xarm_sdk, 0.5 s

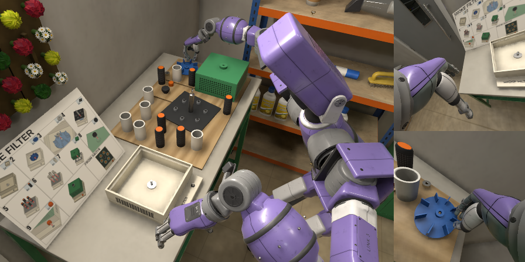R 384 -763 54, 0 1 -100, 86 -51 0, 15, tips 15 32 124, 24 62 126, 6 62 125, -10 40 66. L 504 253 202, 0 0 -100, -100 0 0, 96, tips 15 12 123, 21 -106 124, 4 -106 125, -13 -107 122. Base. Camera 536 566 882, -11 -69 -72, -99 11 4
right.set_servo_cartesian([384.2, -763.0, 54.5, -179.9, -0.4, 59.3])
right.set_gripper_position(134)
right.move_thumb(15.2, 31.7, 124.5)
right.move_index(23.7, 61.7, 125.6)
right.move_middle(6.0, 61.9, 125.0)
right.move_ring(-10.3, 40.1, 66.1)
left.set_servo_cartesian([503.6, 253.2, 202.2, -180.0, 0.0, -90.0])
left.set_gripper_position(850)
left.move_thumb(15.1, 12.0, 123.1)
left.move_index(21.1, -105.7, 124.2)
left.move_middle(4.0, -106.2, 125.3)
left.move_ring(-12.5, -106.9, 121.5)
base.move(0.0, 0.0, 0.0)

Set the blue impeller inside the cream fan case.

right.set_servo_cartesian([384.5, -762.7, 37.6, -179.9, -0.4, 59.3])
right.set_gripper_position(128)
right.move_thumb(15.2, 31.8, 124.5)
right.move_index(23.7, 61.3, 125.7)
right.move_middle(6.0, 61.3, 125.5)
right.move_ring(-10.1, 40.1, 66.3)
left.set_servo_cartesian([503.6, 253.2, 202.2, -180.0, -0.1, -89.9])
base.move(-0.2, -0.1, 0.0)
